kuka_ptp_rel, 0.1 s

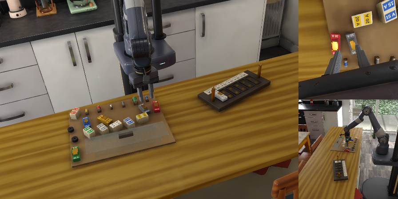R joints 12 39 92 0 49 -22, 493 -95 79, 1 0 -100, 16 -99 0, 36. Torso joints 548. Base. Camera 1523 -341 823, -79 20 -58, 30 95 -9

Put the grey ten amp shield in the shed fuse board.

PTP_REL {A1 0.35, A2 0.77, A3 -0.10, A4 0.00, A5 -0.66, A6 -0.35}
